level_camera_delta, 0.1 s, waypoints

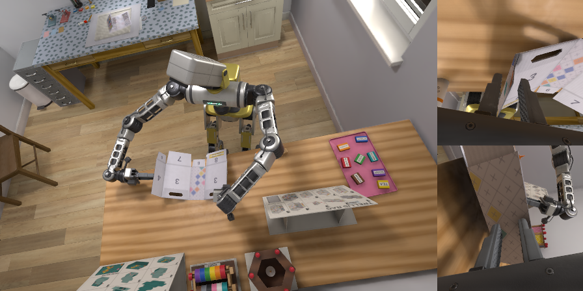R -509 1065 373, 98 17 -3, 17 -99 0, 24. L -135 1076 292, -10 87 49, -99 -13 2, 24. Base. Camera 1178, -14 89 44, 99 16 0

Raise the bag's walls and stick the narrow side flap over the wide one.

R500510500500500515500 L510480520488493524500
